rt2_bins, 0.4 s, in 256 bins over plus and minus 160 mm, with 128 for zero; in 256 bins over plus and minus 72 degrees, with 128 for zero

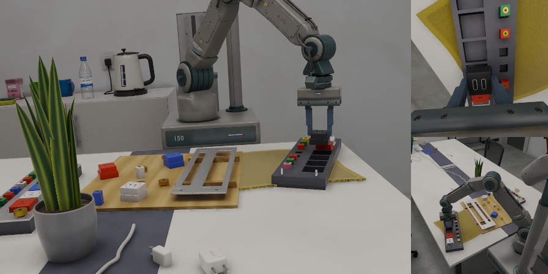R 480 355 91, 0 0 -100, -36 -93 0, 41. Base. Camera 1643 87 355, -97 -4 -22, -3 100 -7

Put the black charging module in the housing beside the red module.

0 127 130 127 128 128 128 183 128 128 128
